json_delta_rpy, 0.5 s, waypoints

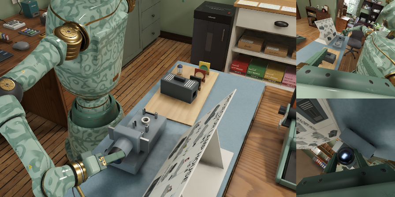R 423 -509 81, 43 86 -29, -63 5 -77, 48. L 368 191 357, -1 -95 -30, -100 0 3, 110. Base. Camera 724 -977 737, -30 73 -62, 93 36 -1

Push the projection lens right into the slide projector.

{"right": {"position": {"x": -9.4, "y": -18.0, "z": 8.7}, "rotation": {"roll": 0.3, "pitch": -0.1, "yaw": 0.6}, "grip": 0.60}, "left": {"position": {"x": -0.6, "y": 2.4, "z": -0.6}, "rotation": {"roll": -0.1, "pitch": 0.0, "yaw": 0.0}}, "base": {"forward": 0.0, "left": 0.6, "turn_left": 0.1}}
